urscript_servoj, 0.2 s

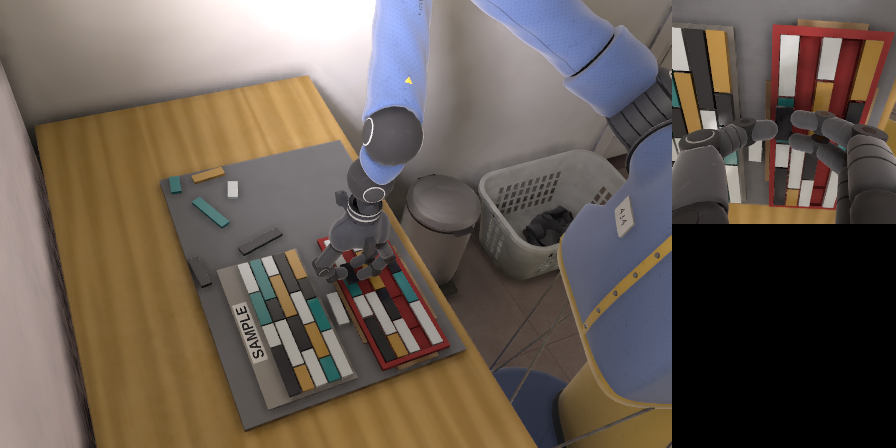R joints 118 27 -116 125 -66 12 -16, 603 -69 46, 1 0 -100, -93 -37 -1, 14, tips 0 -19 159, 15 17 160, -15 17 160. Torso joints 596. Base. Camera 742 637 1033, -9 -64 -76, -100 3 9
servoj([2.0590, 0.4687, -2.0309, 2.1852, -1.1476, 0.2102, -0.2848])
rq_move(231)
set_thumb([0.000, -0.019, 0.159])
set_index([0.015, 0.017, 0.160])
set_middle([-0.015, 0.017, 0.160])
set_torso([0.596])
set_base([0.000, 0.000, 0.0000])

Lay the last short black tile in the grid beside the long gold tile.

servoj([2.0508, 0.4612, -2.0214, 2.2339, -1.1417, 0.1971, -0.2337])
rq_move(255)
set_thumb([0.000, -0.015, 0.156])
set_index([0.015, 0.015, 0.159])
set_middle([-0.015, 0.014, 0.159])
set_torso([0.594])
set_base([0.000, 0.000, -0.0001])
